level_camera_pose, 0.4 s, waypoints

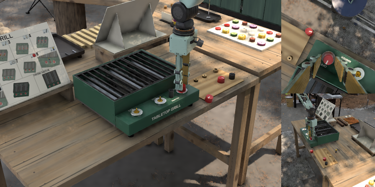R 172 906 1616, 0 100 0, -48 0 -88, 49. Base. Camera 1043, -1 51 86, 100 2 0
R543727654500600500452500412049 B500500500

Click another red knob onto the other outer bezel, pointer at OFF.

R547714658500600500452500412049
